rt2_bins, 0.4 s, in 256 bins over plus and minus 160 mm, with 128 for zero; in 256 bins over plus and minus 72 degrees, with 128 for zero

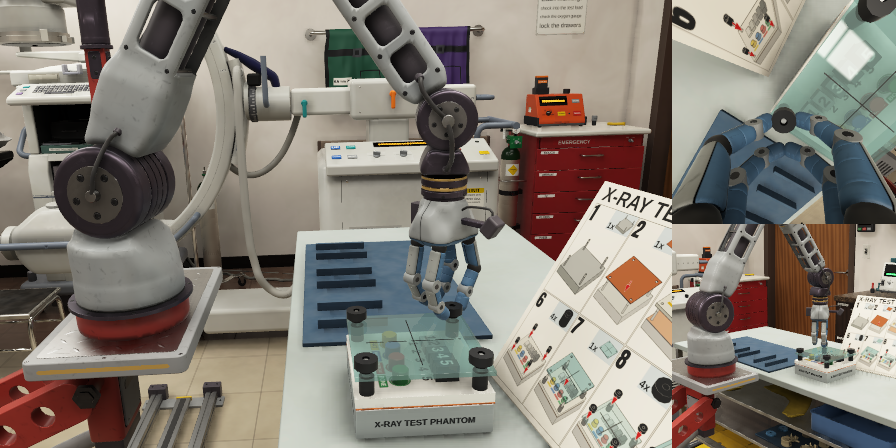R 724 -80 100, 1 0 -100, -80 -59 -1, 20, tips 18 -18 147, 18 19 148, -18 6 143, -18 -6 143. Base. Camera 540 -774 405, 5 96 -26, 100 -6 -3

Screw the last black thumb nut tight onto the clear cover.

0 134 130 127 128 128 81 208 128 118 131 128 142 132 128 133 130 128 123 130 128 128 128
